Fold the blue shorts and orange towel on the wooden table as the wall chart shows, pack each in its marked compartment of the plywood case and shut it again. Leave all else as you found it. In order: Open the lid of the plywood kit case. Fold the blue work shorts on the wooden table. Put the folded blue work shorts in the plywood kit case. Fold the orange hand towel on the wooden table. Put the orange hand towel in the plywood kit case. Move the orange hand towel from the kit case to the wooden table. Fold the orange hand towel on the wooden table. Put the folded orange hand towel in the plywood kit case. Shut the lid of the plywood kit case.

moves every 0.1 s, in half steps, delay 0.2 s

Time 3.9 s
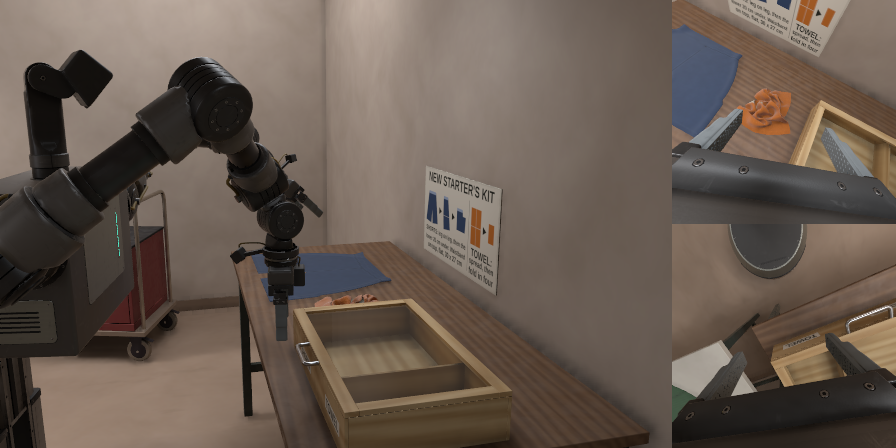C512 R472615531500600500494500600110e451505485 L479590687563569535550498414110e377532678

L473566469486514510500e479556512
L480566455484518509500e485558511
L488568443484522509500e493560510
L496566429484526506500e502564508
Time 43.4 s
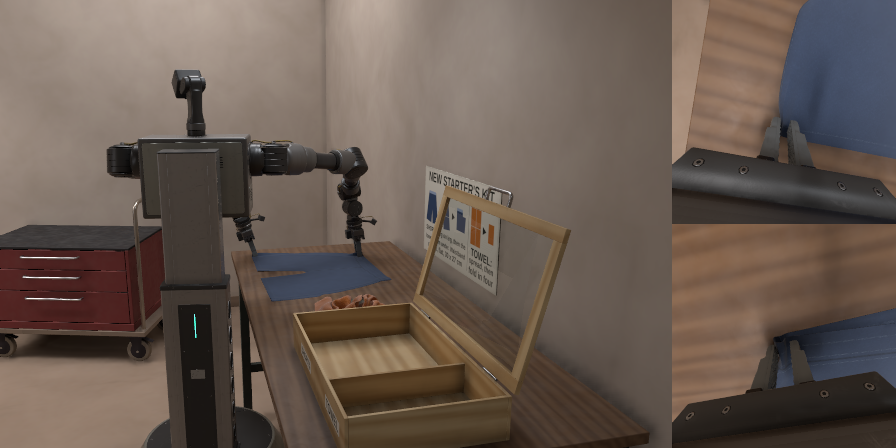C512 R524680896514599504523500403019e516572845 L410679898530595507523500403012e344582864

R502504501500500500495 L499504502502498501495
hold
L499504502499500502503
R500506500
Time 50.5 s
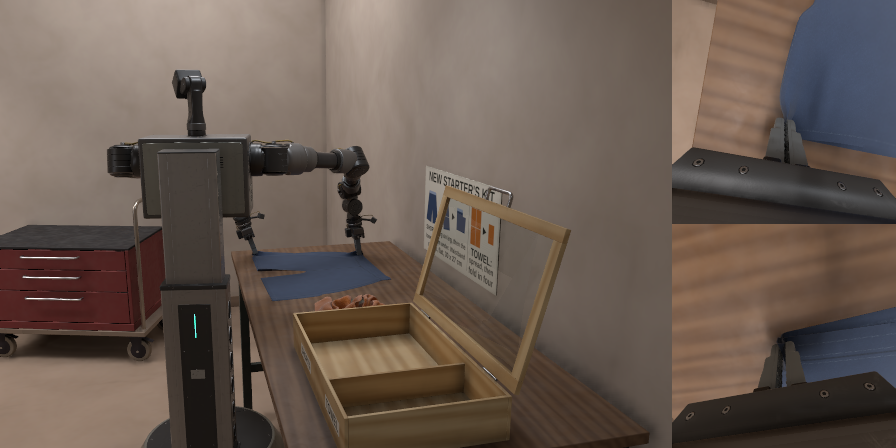C512 R524678896513599505523502403007e517570844 L411676898531595508523500403003e341580865

R502468489507500500500e528488463 L503446482501500491500
R502466487506500502500 L504442476501500491500
R504464483506500502500 L507440473501500491500
R506462480508500503500 L507436468501500491500e469460510
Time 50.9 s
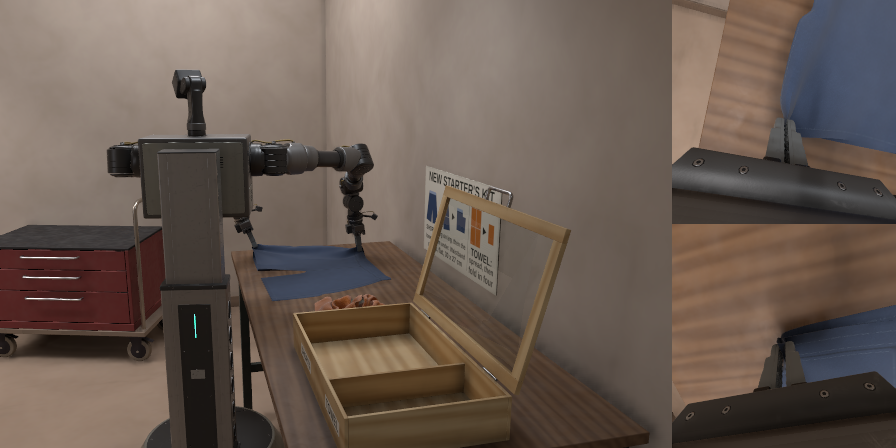C512 R524672894513599509523506403007e522568838 L411667896536593509523500403003e334575868

R504462476508500503500 L508436464501500491500e473456508
R505462475507500500500 L508436460501500491500
R505462472507500500500 L510434454501500491500
R506462470506500502500 L510436451501500491500
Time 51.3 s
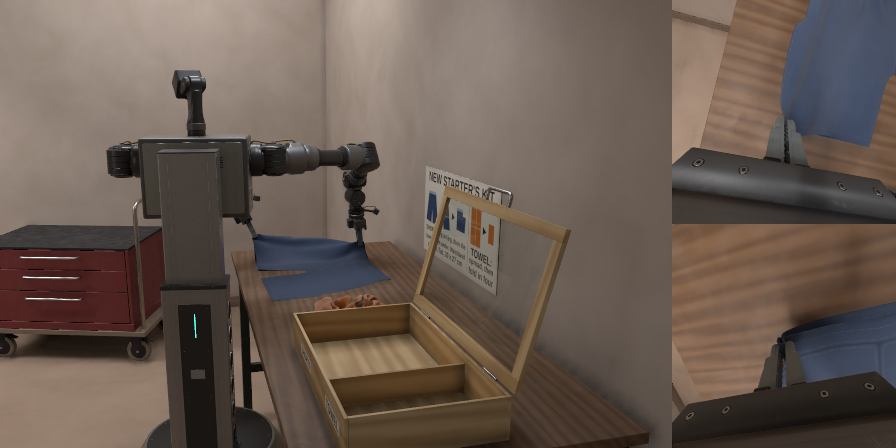C512 R525665891511598514523512403007e528564829 L412655890542590510524500403003e328567870

R507462468508500503500 L512436447501500491500
R508464467509500501500 L514440444501500491500
R509466462507500500500 L515440440503502492500
R508466460507500500500 L514440437503502492500e504460498
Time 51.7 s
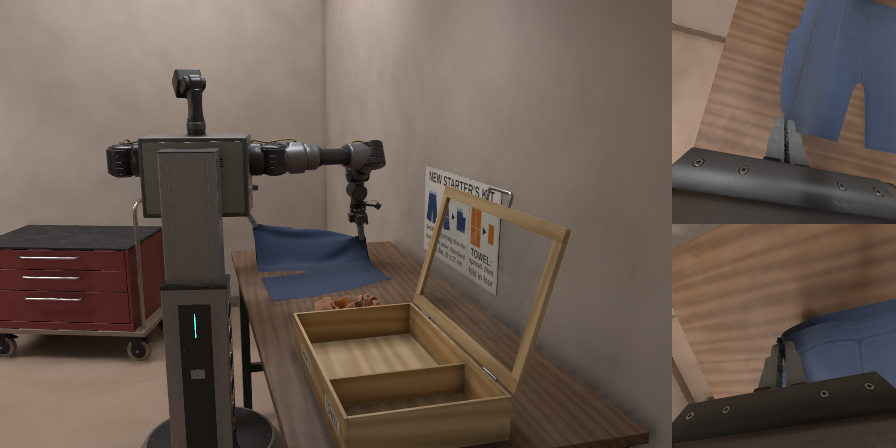C512 R527657885510598519523517404007e533562819 L415642880548587512524500403003e323561871

R508466460507500500500 L515444433501500491500
R510470458507500500500 L516450431501500491500
R510470458507500500500 L517452429501500491500
R509474455507500500500 L517456426501500491500
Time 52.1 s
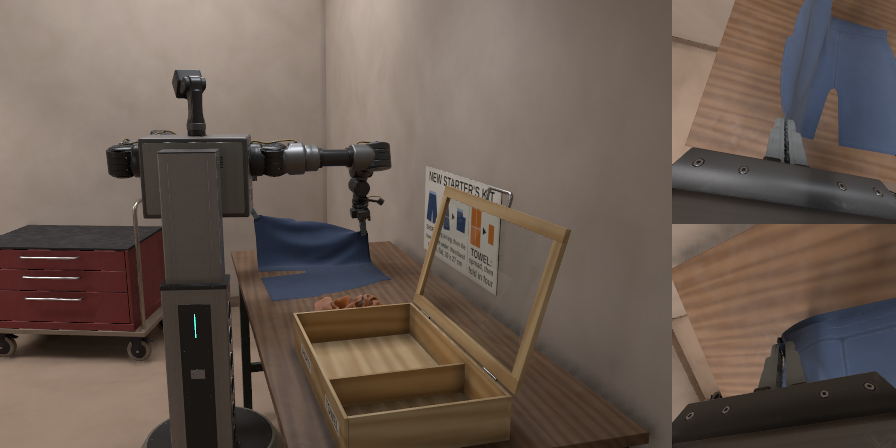C512 R528651877510596525522522405007e537562805 L418630868552584513524500403003e323554870

R510478454507500500500 L518460425501500491500e533466491
R511480452507500500500 L517466422501500491500e538470490
R511482452507500500500 L519470420501502491500e545472487
R511486449507502500500 L520476419501502491500
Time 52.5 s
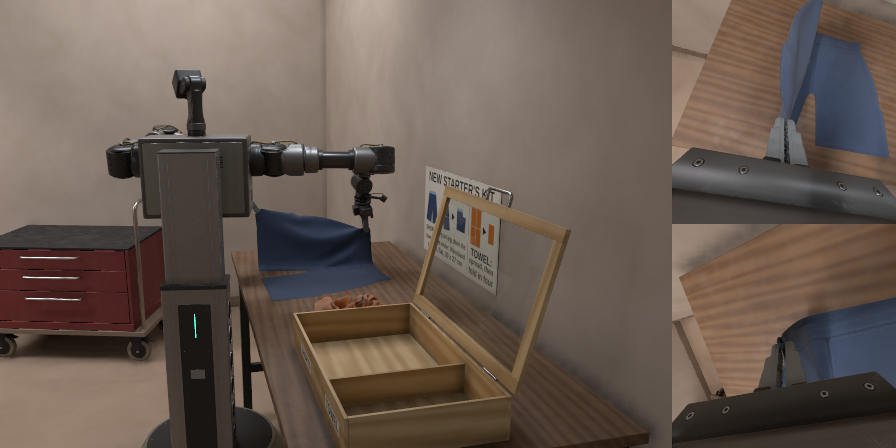C512 R531645868510595530522527406007e539563791 L421621853558580514524500403003e328548869

R510490451507500500500e495522426 L519482420503500492500
R510494454507500500500e492526431 L518488425503500492500
R510496461506500502500 L514494434502500494500
R505498475 L510498458501500496500
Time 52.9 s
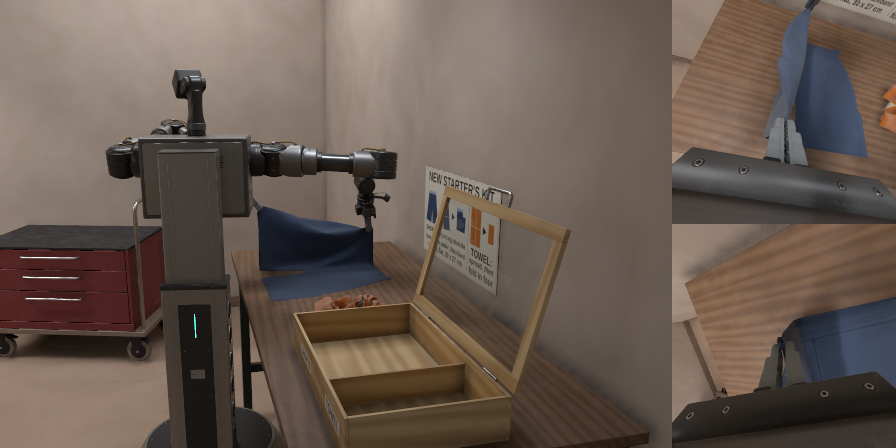C512 R533642858510593534522532408007e539567776 L425616837562577515523500403003e338543866

hold
hold
hold
hold
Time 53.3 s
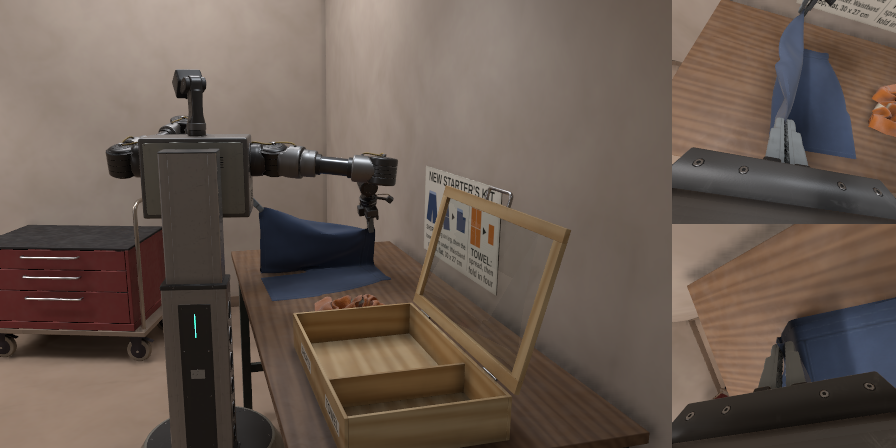C512 R534642853509592537522534409007e538569768 L428615828565575516524500403003e347540863

L499498497
hold
hold
hold
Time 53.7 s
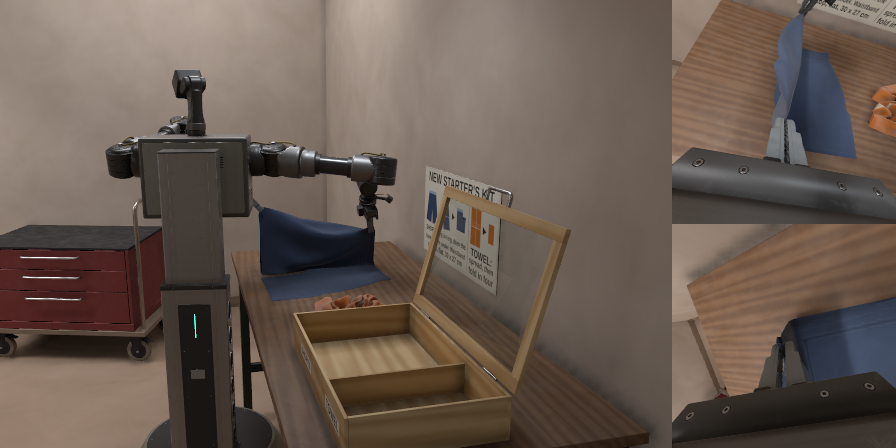C512 R534642853509593537522534409007e538569768 L427615828565575516524500403003e347540863

hold
hold
hold
hold
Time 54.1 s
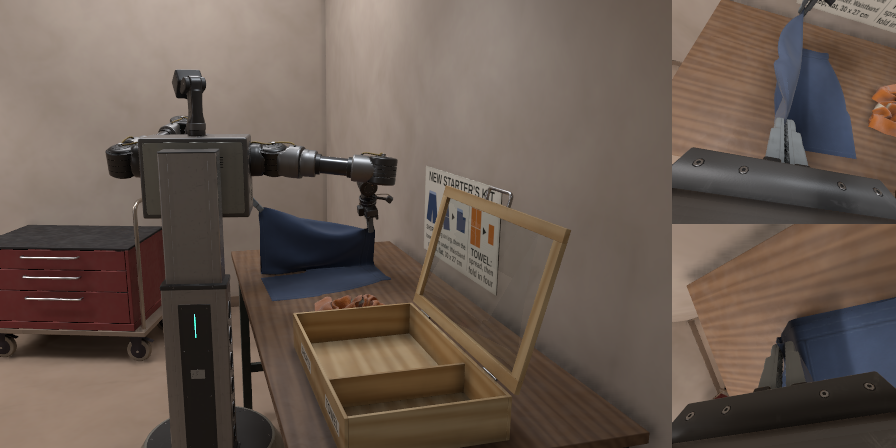C512 R534642853509593537522534409007e538569768 L427615828565575516523500403003e347540863

hold
hold
hold
hold
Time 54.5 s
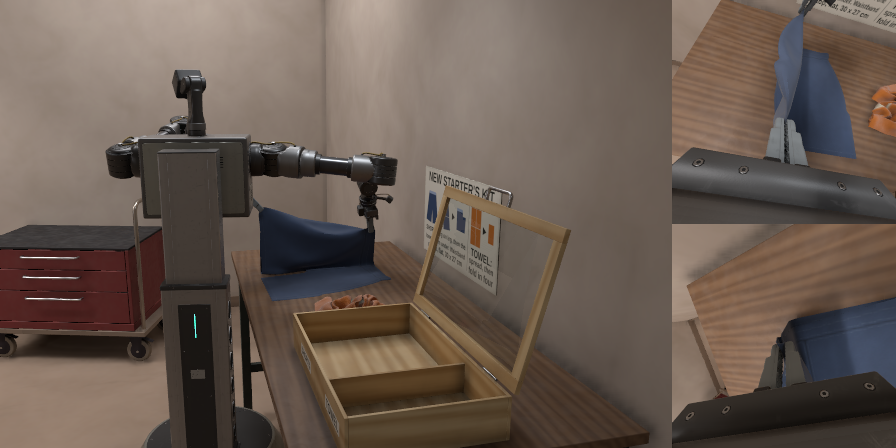C512 R534642853509593537522534409007e538569768 L427615828565575516524500403003e347540863

hold
hold
hold
hold
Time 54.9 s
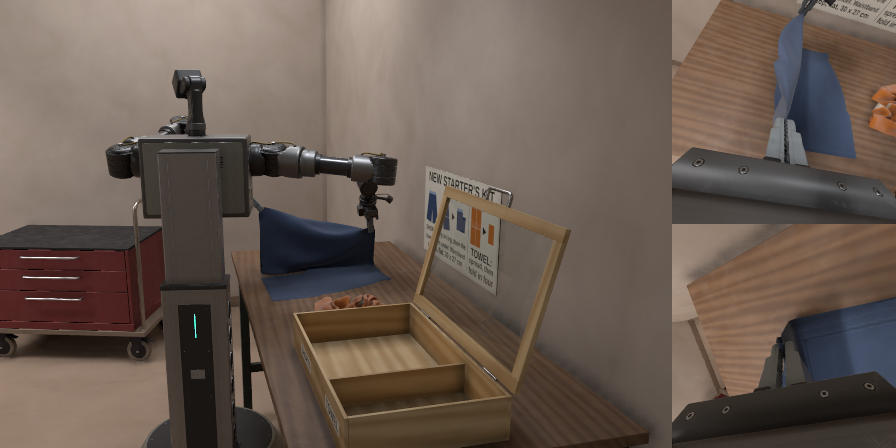C512 R534642853509593537522534409007e538569768 L427615828565575516524500403003e347540863

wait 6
L499500502
R499500502
R499500504 L498500503 B499500500
L499498504 B498500500
R501498506 L498498506 B497500500
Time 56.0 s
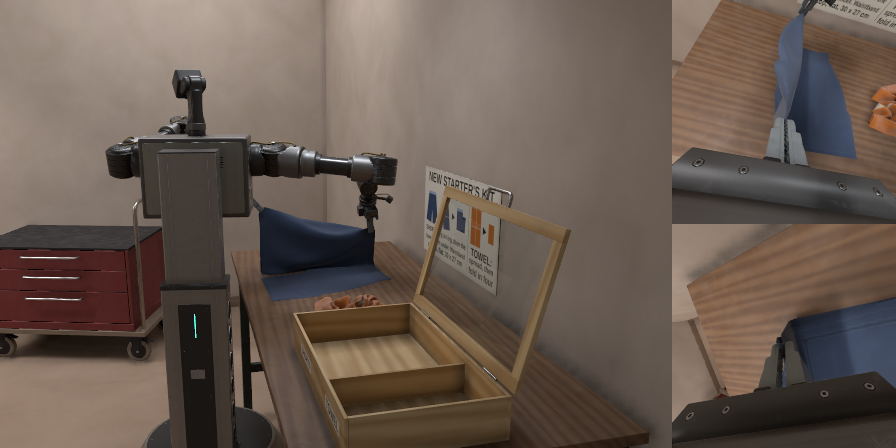C512 R534642853509593537522534409007e538569768 L427615828565575516524500403003e347540863

R500498507 L498498506 B496500500
R499498509 L499500509 B495500500
R498500511 L499500512 B494500500
R498498513 L498500513 B494500500
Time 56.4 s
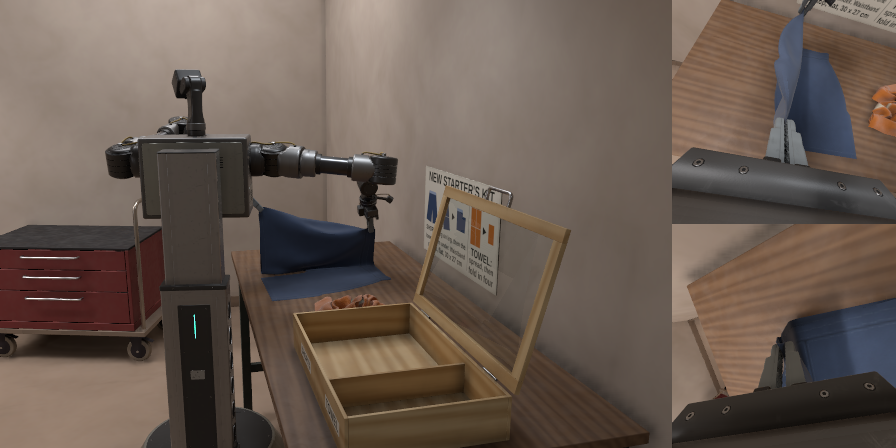C512 R534642853509593537522534409007e539569769 L427615828565575516523500403003e345541863

R500498514 L498500513 B494500500
R499498516 L497500515 B493500500
R499500516 L497500518 B491500500
R497500518 L497498518 B491500500
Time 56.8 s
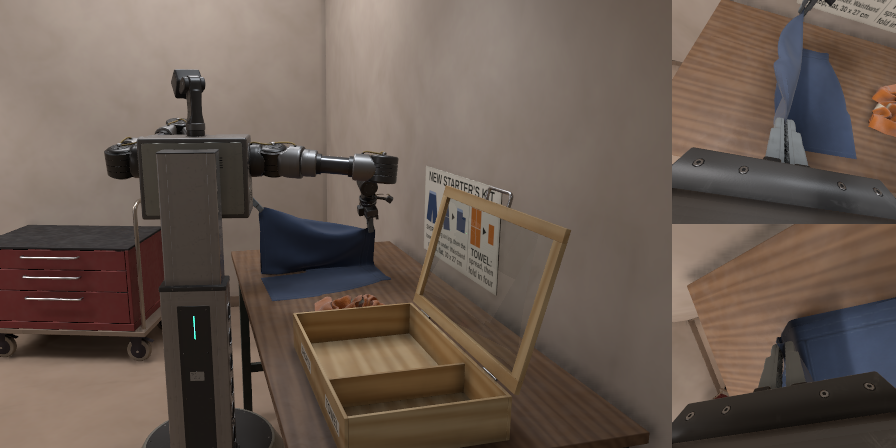C512 R534642853509593537522534409007e539568769 L427615828565575516523500403003e343542861

R499498519 L497498518 B491500500
R500498522 L498498520 B490500500
R498500523 L498500523 B489500500
R498500523 L498500523 B488500500
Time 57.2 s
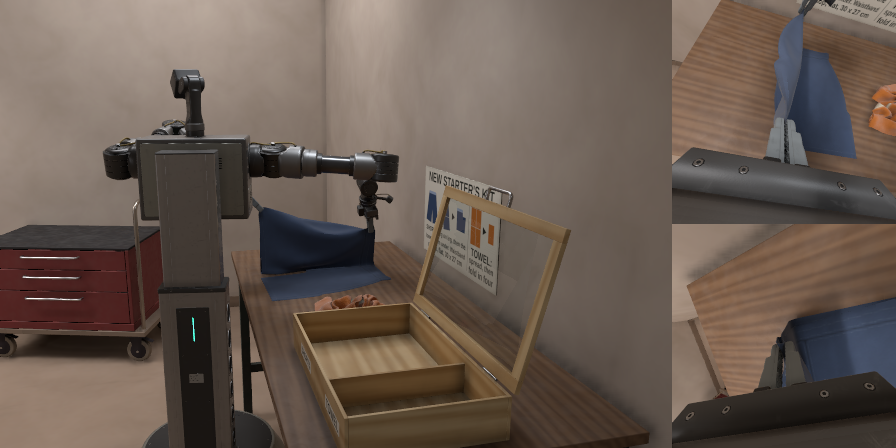C512 R534642853509593537522534409007e540567769 L427615828565575516523500403003e340544859

R498498523 L498500523 B488500500
R498498523 L497498525 B488500500
R498500528 L498498528 B487500500
R497500529 L497500529 B486500500
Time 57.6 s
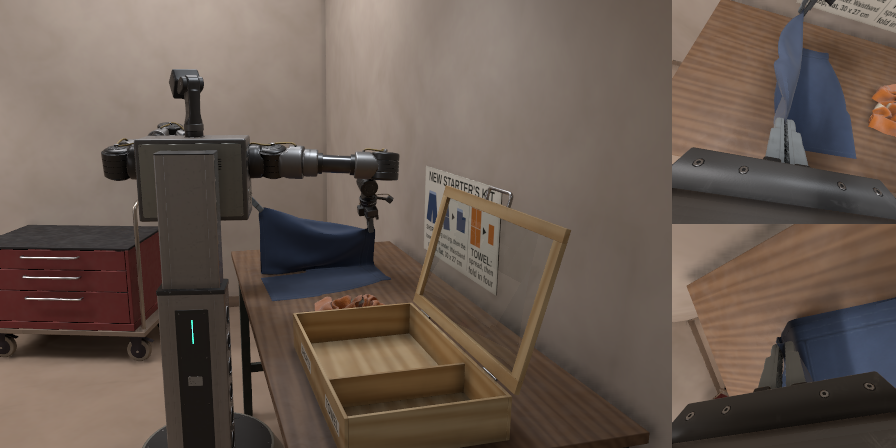C512 R534642853509593537522534409007e540566769 L427615828565575516523500403003e336546855

R497498529 L498500530 B486500500
R500498529 L497498529 B485500500
R498498530 L497498529 B485500500
R498498530 L497498532e481504504 B484500500
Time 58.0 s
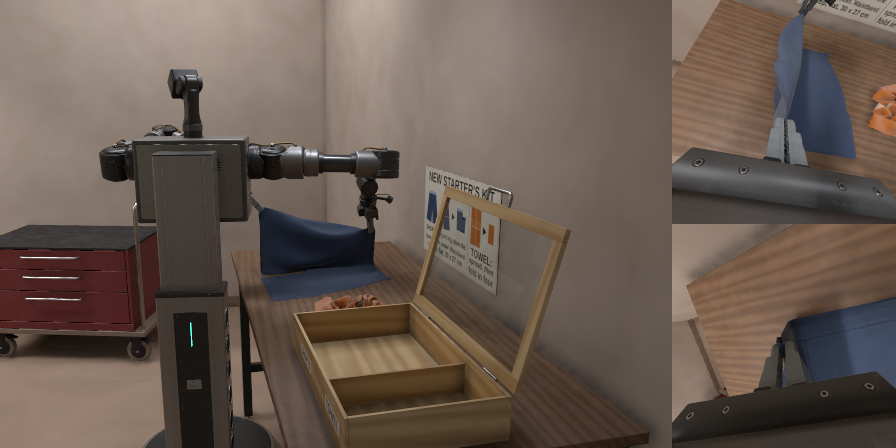C512 R534642853509593537522534409007e541564769 L427615828565575516523500403003e332548851

R496498534 L499500533e481504504 B484500500
R499500533 L498500535e479500502 B484500500
R498500535501500498500 L496500534e481506504 B484500500
R498498535 L498498535e483508503 B484500500
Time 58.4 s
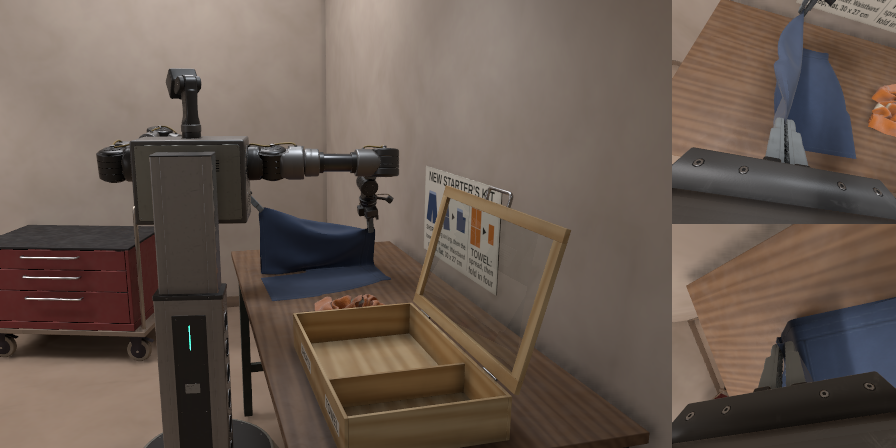C512 R534642853509593537522534409007e540563769 L428615828565575516523500403003e329549845

R497498537 L498498535e483508503 B483500500
R498498535 L497500537e482504502 B483500500
R499498536 L497498537 B482500500
R499498536 L498498535 B482500500
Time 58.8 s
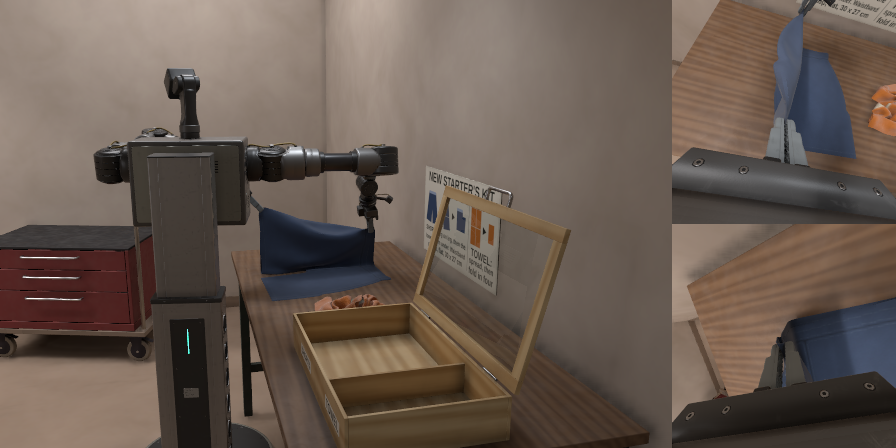C512 R534642853509592537522534409007e539561769 L427615828565575516524500403003e325550836

R498500538 L497500537 B482500500
R498498535 L497500537 B483500500
R497498537 L497498539 B482500500
R498498538e487490537 L498498538 B482500500
